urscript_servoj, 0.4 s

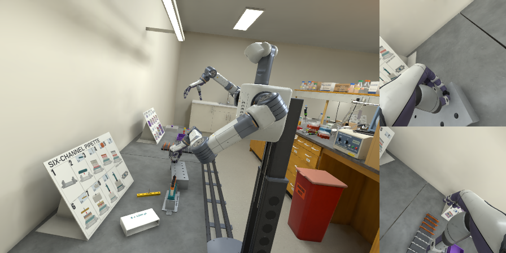R joints 82 103 -51 129 -86 80 -151, 376 -409 462, 0 0 -100, 100 0 0, 96, tips 15 -12 123, 21 106 124, 4 106 125, -13 107 122, -28 104 102. L joints 48 -2 -88 86 11 -91 90, 456 -135 73, 0 0 -100, -100 -5 0, 1, tips 15 -35 124, 16 -59 125, 7 -44 72, -10 -40 64, -21 -39 57. Torso joints 805. Base. Camera 434 1026 565, -4 -98 -22, -99 2 12
servoj([1.4327, 1.7948, -0.8885, 2.2512, -1.5033, 1.4028, -2.6339]) # right
rq_move(0) # right
set_thumb([0.015, -0.012, 0.123]) # right
set_index([0.021, 0.106, 0.124]) # right
set_middle([0.004, 0.106, 0.125]) # right
set_ring([-0.013, 0.107, 0.122]) # right
set_little([-0.028, 0.104, 0.102]) # right
servoj([0.8311, -0.0360, -1.5280, 1.5062, 0.1870, -1.5847, 1.5646]) # left
rq_move(252) # left
set_thumb([0.015, -0.035, 0.124]) # left
set_index([0.016, -0.059, 0.125]) # left
set_middle([0.007, -0.044, 0.072]) # left
set_ring([-0.010, -0.040, 0.064]) # left
set_little([-0.021, -0.039, 0.057]) # left
set_torso([0.805])
set_base([0.000, 0.000, 0.0000])

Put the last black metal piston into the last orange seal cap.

servoj([0.8387, -0.0352, -1.5180, 1.5248, 0.1953, -1.6048, 1.5578]) # left
rq_move(255) # left
set_thumb([0.015, -0.040, 0.123]) # left
set_index([0.017, -0.054, 0.124]) # left
set_middle([0.007, -0.044, 0.069]) # left
set_ring([-0.010, -0.041, 0.060]) # left
set_little([-0.021, -0.040, 0.055]) # left
set_base([0.000, 0.000, -0.0003])
